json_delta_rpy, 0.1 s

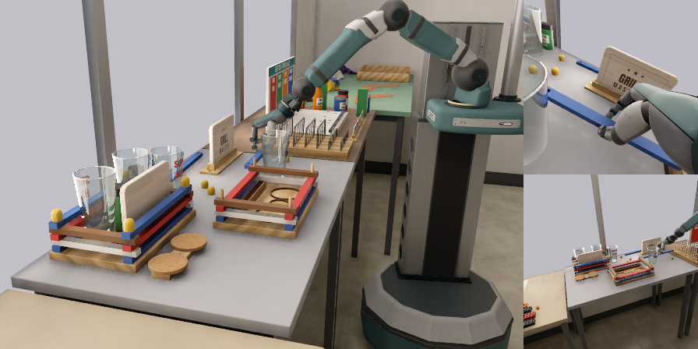R 279 -670 859, 35 -6 -93, -17 -99 0, 8, tips 16 30 124, 16 61 125, 6 44 67. Base. Camera 1846 -495 1312, -94 -10 -32, -11 99 1

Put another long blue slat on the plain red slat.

{"arm": {"position": {"x": -0.2, "y": 0.2, "z": 21.3}, "grip": 0.00, "middle": {"middle_x": 0.0, "middle_y": 0.1, "middle_z": -1.7}}}
